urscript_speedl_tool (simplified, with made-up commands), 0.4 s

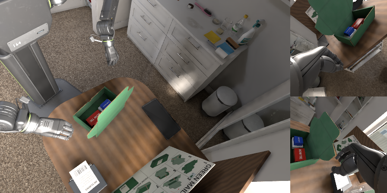R -167 658 187, 24 97 1, 97 -24 1, 24, tips 13 21 104, 17 57 105, 4 57 105, -10 58 102, -23 60 92. L -45 773 630, -9 100 4, -58 -8 81, 0, tips 12 -36 105, 18 -44 106, 3 -41 105, -11 -42 102, -23 -44 92. Base. Camera 888, 19 86 48, 98 -22 0

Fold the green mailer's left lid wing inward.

right: speedl(in_tool([0.132, 0.159, -0.114, 0.07, -0.08, 0.34]), a=5)
right: rq_move(180)
right: set_thumb([0.000, 0.000, 0.000])
right: set_index([0.000, 0.000, 0.000])
right: set_middle([0.000, 0.000, 0.000])
right: set_ring([0.000, 0.000, 0.000])
right: set_little([0.000, 0.000, 0.000])
left: speedl(in_tool([-0.053, -0.101, -0.038, 0.41, 0.14, 0.54]), a=5)
left: rq_move(255)
left: set_thumb([0.000, 0.000, 0.000])
left: set_index([0.000, 0.000, 0.000])
left: set_middle([0.000, 0.000, 0.000])
left: set_ring([0.000, 0.000, 0.000])
left: set_little([0.000, 0.000, 0.000])
set_base([0.000, 0.000, 0.000])
